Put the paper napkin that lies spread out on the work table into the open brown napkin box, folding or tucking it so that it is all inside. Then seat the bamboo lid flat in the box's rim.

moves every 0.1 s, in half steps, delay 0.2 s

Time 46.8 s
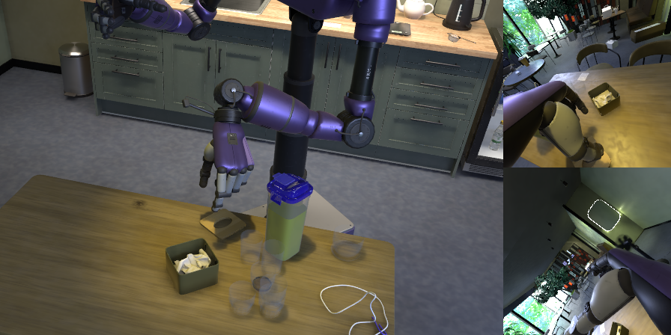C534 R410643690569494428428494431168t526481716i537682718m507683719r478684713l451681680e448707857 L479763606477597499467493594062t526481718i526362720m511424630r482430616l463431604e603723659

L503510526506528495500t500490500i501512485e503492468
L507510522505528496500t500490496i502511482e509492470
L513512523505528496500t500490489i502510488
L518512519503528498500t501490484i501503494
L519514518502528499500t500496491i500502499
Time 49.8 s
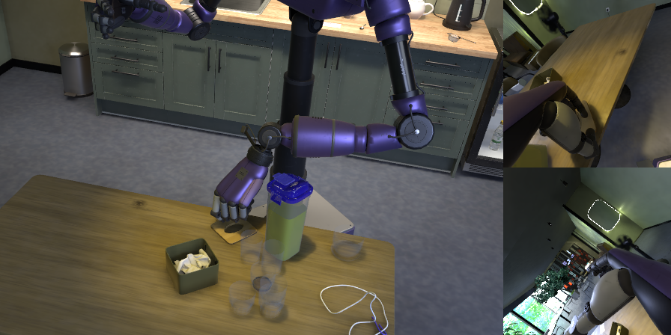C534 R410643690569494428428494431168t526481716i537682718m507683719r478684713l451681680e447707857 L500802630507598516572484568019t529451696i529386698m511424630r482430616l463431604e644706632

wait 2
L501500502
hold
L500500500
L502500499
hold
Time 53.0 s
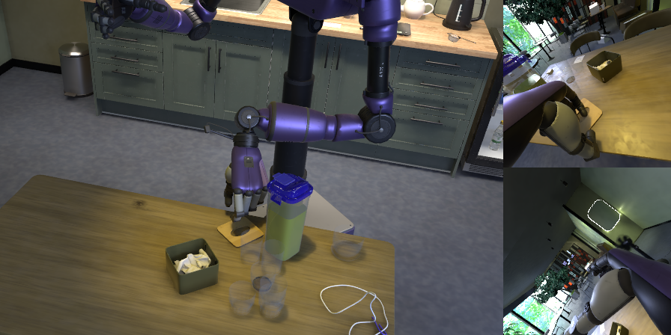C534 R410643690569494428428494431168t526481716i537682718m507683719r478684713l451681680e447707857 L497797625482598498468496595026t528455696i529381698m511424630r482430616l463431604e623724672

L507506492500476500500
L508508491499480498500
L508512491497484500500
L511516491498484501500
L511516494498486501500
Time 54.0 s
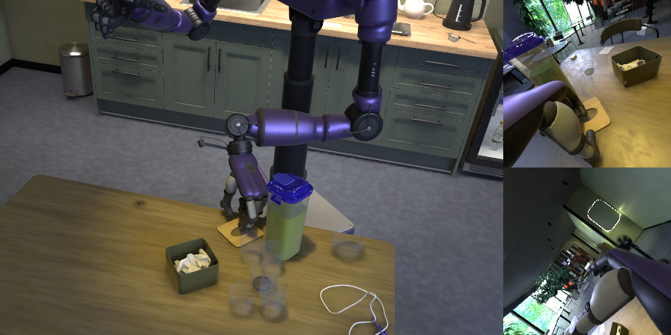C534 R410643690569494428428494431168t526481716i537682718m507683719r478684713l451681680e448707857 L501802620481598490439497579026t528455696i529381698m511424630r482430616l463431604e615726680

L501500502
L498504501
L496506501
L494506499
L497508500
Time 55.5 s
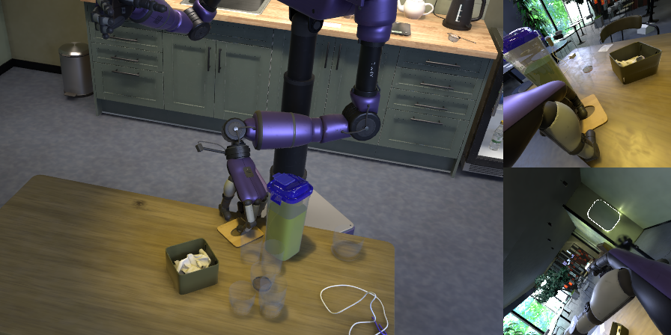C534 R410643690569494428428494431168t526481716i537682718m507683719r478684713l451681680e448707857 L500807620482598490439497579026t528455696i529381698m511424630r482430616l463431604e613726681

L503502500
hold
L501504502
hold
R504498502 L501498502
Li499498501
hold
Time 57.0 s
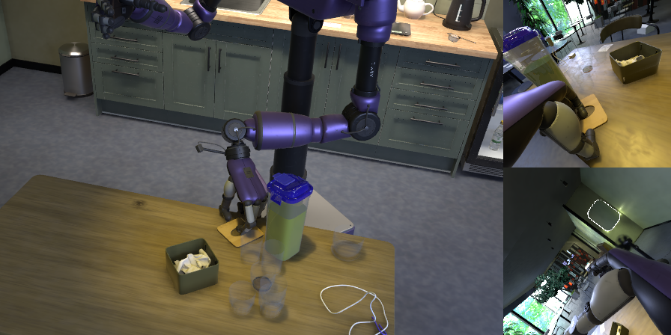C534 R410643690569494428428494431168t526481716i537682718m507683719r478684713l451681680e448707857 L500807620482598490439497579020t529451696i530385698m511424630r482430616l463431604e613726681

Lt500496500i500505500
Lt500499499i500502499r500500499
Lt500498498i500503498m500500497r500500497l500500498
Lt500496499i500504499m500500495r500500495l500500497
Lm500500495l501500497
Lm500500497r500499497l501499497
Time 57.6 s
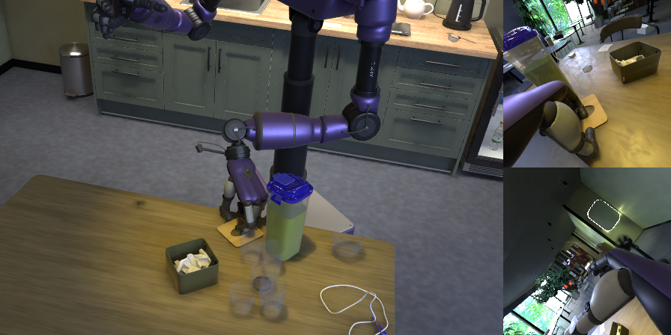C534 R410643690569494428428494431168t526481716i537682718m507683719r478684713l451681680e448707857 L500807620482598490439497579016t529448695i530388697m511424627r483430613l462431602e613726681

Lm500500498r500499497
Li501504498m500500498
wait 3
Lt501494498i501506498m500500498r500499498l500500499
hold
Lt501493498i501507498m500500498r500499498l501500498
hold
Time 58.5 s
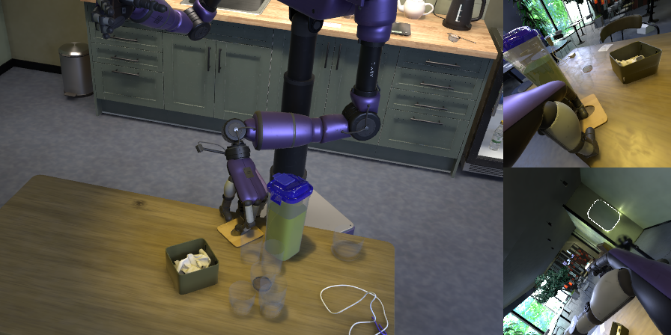C534 R410643690569494428428494431168t526481716i537682718m507683719r478684713l451681680e448707857 L500807620482598490439496579015t529448696i530389698m511424620r483428607l462430597e613726681

Lt501492497i501508497m500499498r500499498l501499498
hold
Lt501491497i501509497m500500498r499499498l500499498
L501498502
L501490502t501489497i502510497m500500498r499500498
L501478502
L501470502t501488496i502512495m500499498r500499498l501500498
L501468502
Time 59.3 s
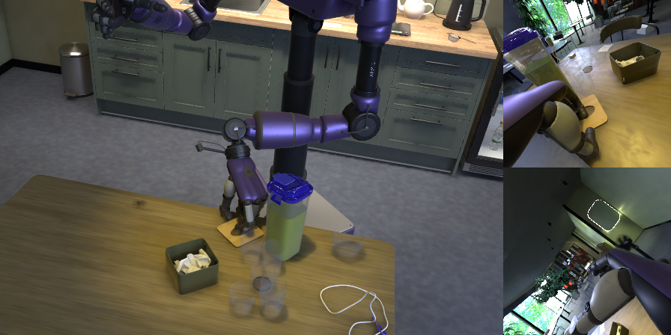C534 R410643690569494428428494431168t526481716i537682718m507683719r478684713l451681680e448707857 L500805620481598490439496579015t529448696i530389698m512423617r482428604l462429594e613726681

L497464500t501487496i502513495m500499498r500499498
L496458498
L493442498t501485495i502514494m500500498r500499498l500499498e462500481
L490430497e459500476
L485424494t502484495i503516493m500500498r500499498e450498475
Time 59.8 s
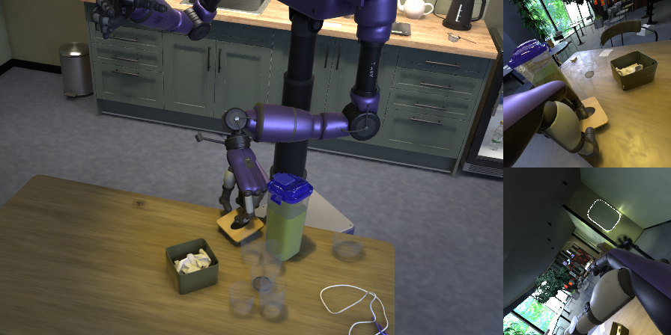C534 R410643690569493428428494431168t526481716i537682718m507683719r478684713l451681680e448707857 L499793620481598490439496579016t529448696i530389698m512422614r483426602l462428592e613726680

L480424488499502498500e445498472
L468436469499506498500t502483494i503517492m500499498r499499498l501499499e440496458
L456452451502510499500e434492445
L452470441502514499500
L454480445500514500500
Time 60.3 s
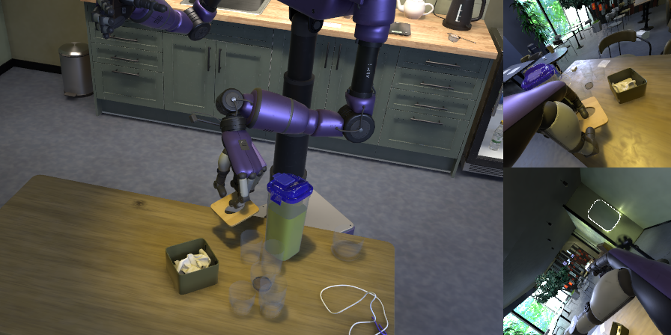C534 R410643691569493428428494431168t526481716i537682718m507683719r478684713l451681680e448707857 L491775613481598491442497581016t530448696i530389698m512421611r482425599l462427590e604725672

L465484456498510501500
L475486469497508502500t501483494m500500499r500499498l500500499
L488492484
L499498496
hold
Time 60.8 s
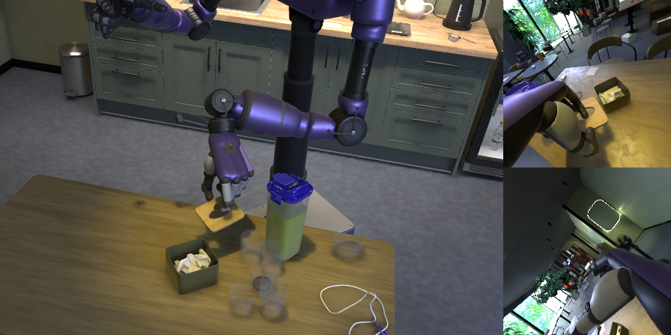C534 R410643690569494428428494431168t526481716i537682718m507683719r478684713l451681680e448707857 L482772602482598493450497586016t530448696i530389698m512421610r482425598l461427589e597723664

hold
hold
hold
L491502479498502504500e476494476
L481504456498504507500
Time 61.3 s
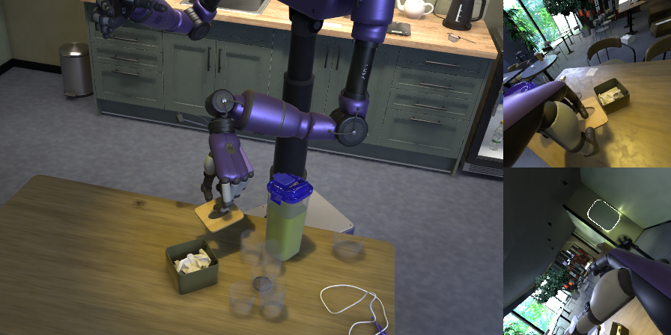C534 R410643690569494428428494431168t526481716i537682718m507683719r478684713l451681680e448707857 L482772602481598492450497586016t530448696i530389698m512421610r482425598l461427589e598723664

L475508439501504507500
L470508429499506508500
L469506425496506511500e473484455
L472506428496506511500e475484456
L473504433496504511500e472486461
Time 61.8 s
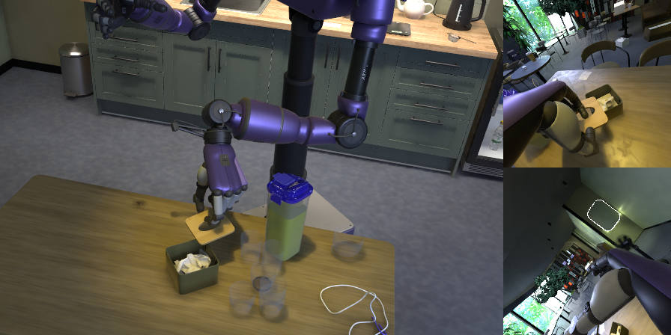C534 R410643690569494428427494431168t526481716i537682718m507683719r478684713l451681680e448707857 L474775586475596492454495588016t530448696i530389698m512421610r482425598l461427589e596721656

L476504440496504511500
R501498502 L479508450
L484510460
L488510469
L490508475
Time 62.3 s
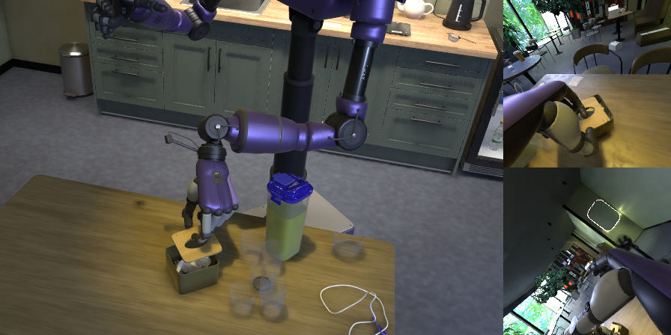C534 R410643690569494428428494431168t526481716i537682718m507683719r478684713l451681680e448707857 L467778570469595493457493590016t530448696i530389698m512421610r482425598l461427589e592719648

L496502485
hold
hold
hold
L501506502
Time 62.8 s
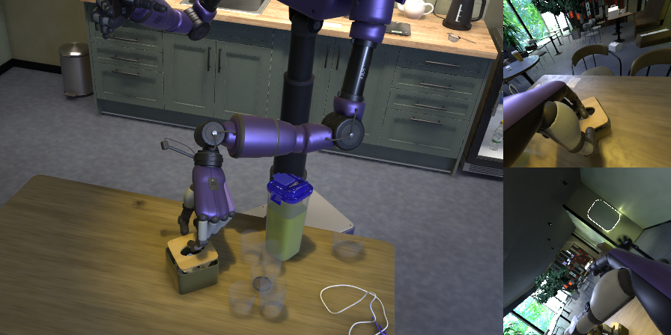C534 R410643690569494428428494431168t526481716i537682718m507683719r478684713l451681680e448707857 L465780567469595491457494590016t530448696i530389698m512421610r482425598l461427589e591718647

L501514502497500500500
L503516500
L502512499497500502500
L499508496497500502500
L499504493496500501500
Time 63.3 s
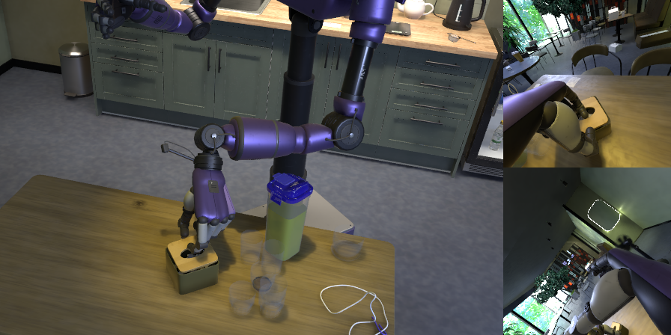C534 R410643690569494428428494431168t526481716i537682718m507683719r478684713l451681680e447707857 L465783566468594490457495590016t530448696i530389698m512421610r482425598l461427589e591718648

L499500493496500501500
L500500497496500501500
L501502502497500502500
L502502503497500502500
L504502502496500501500e480494490
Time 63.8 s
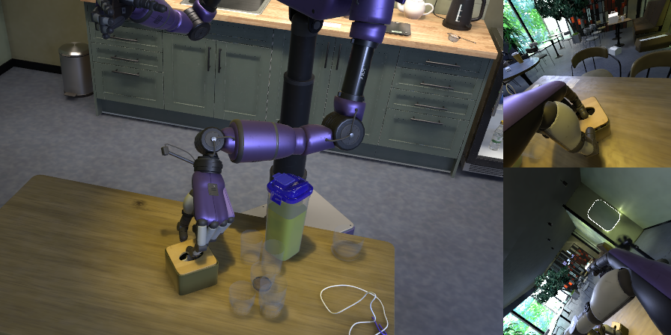C534 R410643690569494428428494431168t526481716i537682718m507683719r478684713l451681680e448707857 L464785565467594487457497590016t530448696i530389698m512421610r482425598l461427589e591719648

L501502502496500501500
L501502502497500502500
L502502503497500502500
hold
hold
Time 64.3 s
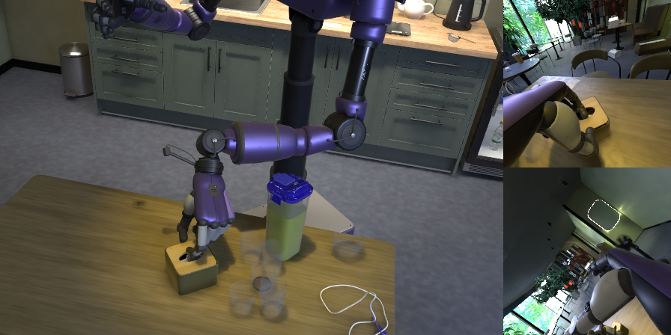C534 R410643690569494428428494431168t526481716i537682718m507683719r478684713l451681680e448707857 L464786565466593484457500590016t530448696i530389698m512421610r482425598l461427589e593719649

hold
Lt500492497i502509496
Lt500500501i500501500l500500501
Lt500502500i500498500l500500501
L501502502t499503500i499497500l501500500
L501502502t499505500i499496500l501500500
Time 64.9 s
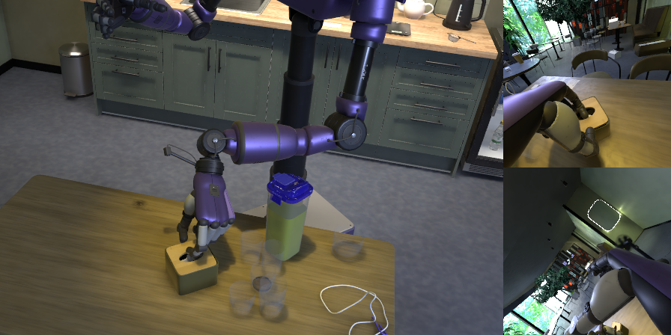C534 R410643690569494428428494431168t526481716i537682718m507683719r478684713l451681680e448707857 L464786565466593484457500590016t530448696i530389699m512421610r482425598l460427589e593719649

Lt499508501i499494500m500501505r500501503l501501503
Lt499508501m500502511r501506506l502505505
Lt498507500i500498499m500503513r500501508l501502505
Lt499502500m499500510r500501505l501502508
Lt500498500m499500508r499498508l501501507
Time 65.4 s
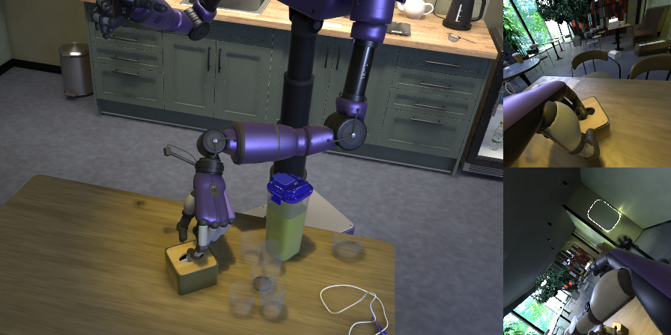C534 R410643690569494428428494431168t526481716i537682718m507683719r478684713l451681680e448707857 L464786565466593484457500590027t529455696i529382698m512423619r483429603l462430593e593719649

L503490500l501501507
L503476500m500500503r500500504l501500503
L503462500r500501503l501500503
L501452502m500500501
L498448504t499503507i498491514r500501502e469490483
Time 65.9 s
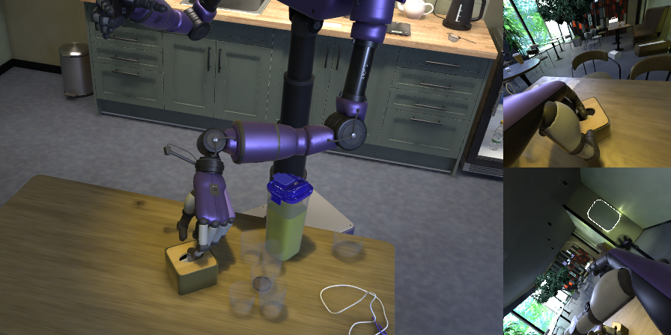C534 R410643690569494428428494431168t526481716i537682718m507683719r478684713l451681680e448707857 L464783565466592483457500590025t529455696i529382698m511424629r482427612l462431603e593719649

L492448509500500503500t498507517i497488520r500501502e469490486
L483450521498500507500t498512519r500501502e470494498
L473450537494502512500t499508511i500500504r500501501
L464446548491504515500i500501501
L456444555491504517500t499501499
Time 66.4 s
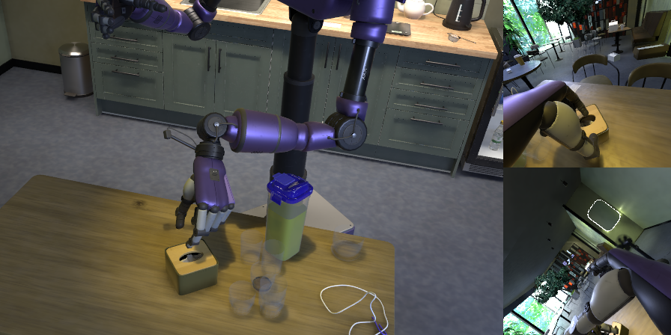C534 R410643690569493428428494431168t526481716i537682718m507683719r478684713l451681680e448707857 L461769568462591482457500590042t527465716i526369717m511424630r482429615l463431605e593719649

L453442557490502520500t500500499e478498497
L452444558492504522500e483492478
L457450552494504518500e479494489
L465456546495504517500e474498505
L471462538497504515500
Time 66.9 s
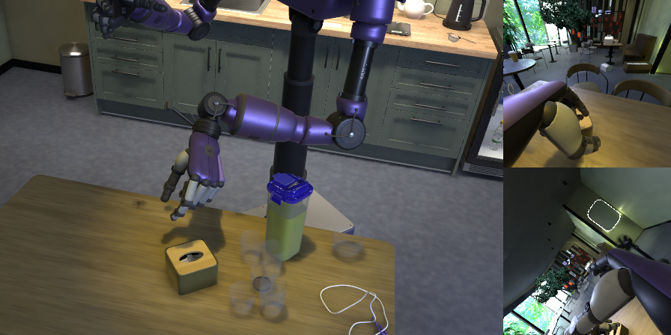C534 R410643690569494428428494431168t526481716i537682718m507683719r478684713l451681680e448707857 L448753582447581476460501591043t527466716i526369718m511424630r483430616l463431605e593720651

L478472530497504512500
L486482518
L496492508t499501500
L500496503500502503500
hold
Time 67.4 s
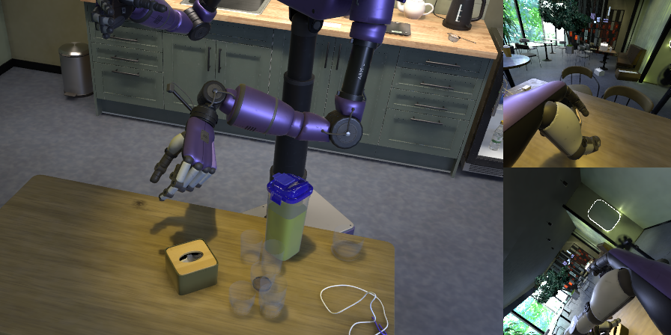C534 R410643690569494428428494431168t526481716i537682718m507683719r478684713l451681680e448707857 L441745590439575474461501592043t527466716i526369718m511424630r483430616l463431605e591721655

hold
hold
hold
hold
hold
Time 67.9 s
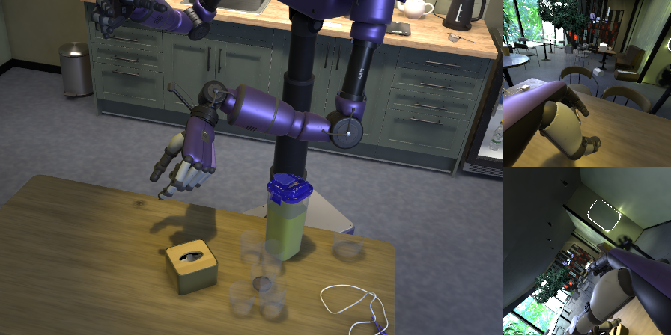C534 R410643690569494428428494431168t526481716i537682718m507683719r478684713l451681680e448707857 L441745590438575474462500592043t526467716i526369718m511424630r483430616l463431605e592721654

hold
hold
hold
hold
hold
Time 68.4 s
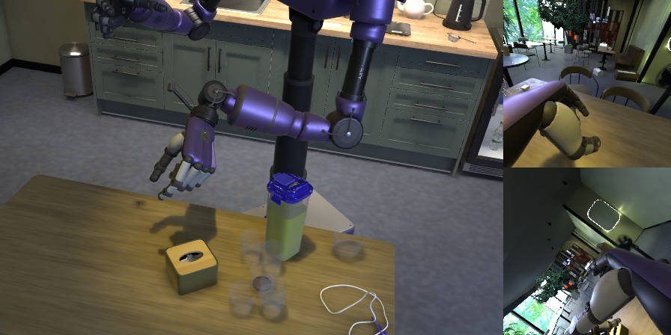C534 R410643690569494428428494431168t526481716i537682718m507683719r478684713l451681680e448707857 L441745590438575474462500592043t526467716i526369718m511424630r483430616l463431605e592721654

hold
hold
hold
hold
hold
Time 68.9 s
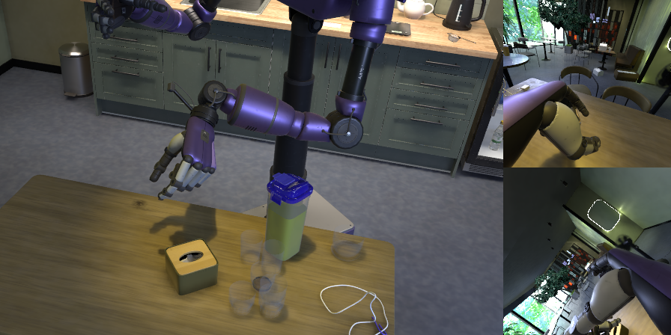C534 R410643690569494428428494431168t526481716i537682718m507683719r478684713l451681680e448707857 L441745590438575474462500592043t526467716i526369718m511424630r483430616l463431605e592721654

done
